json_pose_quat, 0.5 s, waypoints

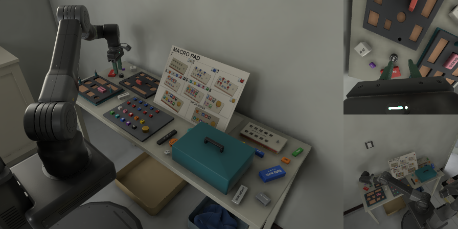R 621 451 62, 0 -1 -100, -89 -46 1, 42. Base. Camera -116 -669 759, 57 54 -62, 68 -73 -1
{"arm": {"position": [0.621, 0.451, 0.062], "rotation": [0.003, 0.855, -0.519, -0.001], "gripper": 0.042}, "base": [0.000, 0.000, 0.000]}

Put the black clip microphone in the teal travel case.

{"arm": {"position": [0.643, 0.458, 0.047], "rotation": [0.003, 0.871, -0.492, -0.001]}}
